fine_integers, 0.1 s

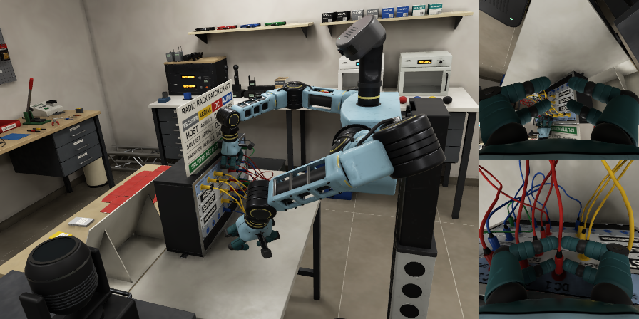R 538 -75 1037, 6 -12 -99, -2 99 -12, 0, tips 19 -7 109, 19 9 109, -19 12 108, -19 -12 109. L 315 364 1045, 34 -43 -84, 79 61 1, 21, tips 19 18 109, 19 -19 109, -19 -19 109, -19 19 109. Base. Camera 15 1094 1607, 36 -85 -38, -93 -36 -8
53801,-7492,103713,-410,30805,-1887,14,1856,-738,10878,1857,896,10915,-1857,1161,10799,-1857,-1178,10853,31503,36397,104488,11448,23357,-3330,2081,1858,1845,10907,1857,-1856,10885,-1857,-1882,10889,-1857,1866,10868,0,0,0

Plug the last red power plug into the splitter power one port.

53950,-7495,103652,-413,30811,-1889,0,1858,-266,10583,1857,40,10384,-1857,568,10441,-1857,-527,10441,31518,36392,104483,11452,23359,-3319,2047,1858,1819,10898,1857,-1858,10876,-1857,-1810,10869,-1857,1869,10861,0,0,2
